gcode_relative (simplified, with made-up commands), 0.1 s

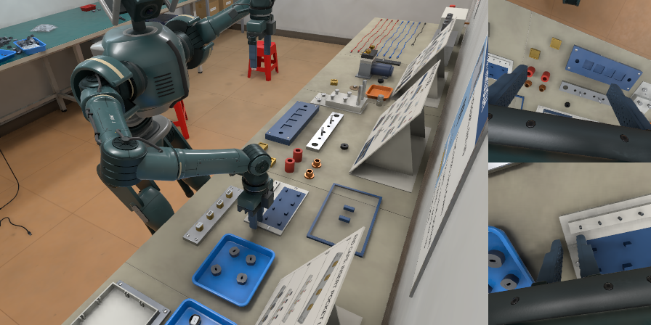R 485 -230 19, 0 -1 -100, 14 99 -1, 21. L 344 172 322, 0 0 -100, 0 100 0, 110. Base. Camera 740 -846 725, -33 73 -60, 92 40 -3

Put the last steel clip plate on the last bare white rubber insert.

T1 G91 G1 X-0.5 Y-1.0 Z0.0
